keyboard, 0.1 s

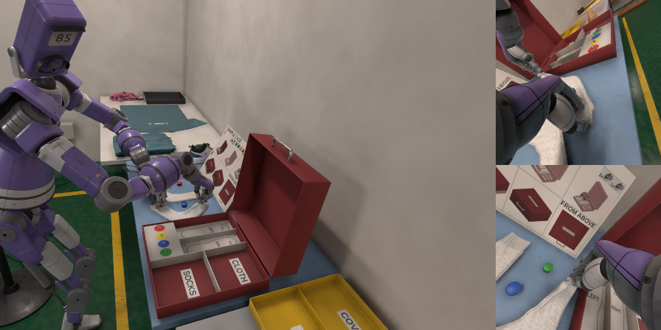R -121 718 1097, -7 100 -2, 93 7 36, 0, tips 15 41 124, 24 50 126, 5 44 123, -10 43 56. L -326 789 1143, 5 100 -4, -82 7 57, 24, tips 15 -24 124, 24 -61 125, 7 -64 125, -10 -40 66. Base. Camera 806, 4 44 90, 99 -10 0

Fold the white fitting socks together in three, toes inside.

L> d1 s1 x9 thumb 0 -1 0 index 0 2 0 middle 0 1 0
